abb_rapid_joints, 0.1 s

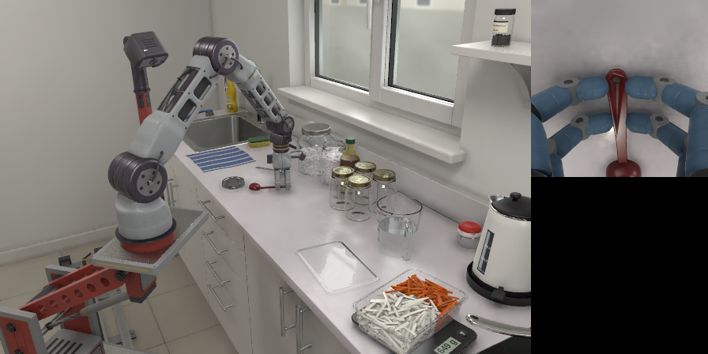R joints -63 42 100 1 38 133, 520 512 908, 0 1 -100, 33 -94 -1, 13, tips 19 -16 130, 18 13 130, -18 13 130, -18 -14 131. Torso joints 464. Base. Camera 995 -1040 1638, -30 87 -39, 95 31 -5
MoveAbsJ [-62.5,42.0,100.3,0.6,37.5,132.7], vmax, fine, tool0;
g_MoveTo 12.8;
Set_thumb [18.9,-16.1,130.0];
Set_index [18.4,12.8,130.1];
Set_middle [-18.4,12.9,130.1];
Set_ring [-18.4,-13.9,130.6];
Set_torso [463.6];
Set_base [0.0,0.0,0.0];

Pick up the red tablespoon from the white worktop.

MoveAbsJ [-62.5,41.7,100.3,0.6,37.8,132.7], vmax, fine, tool0;
g_MoveTo 0.0;
Set_thumb [18.9,-12.1,128.0];
Set_index [18.4,5.8,126.1];
Set_middle [-18.4,5.9,126.1];
Set_ring [-18.4,-4.9,125.6];
Set_base [-0.1,0.1,0.0];
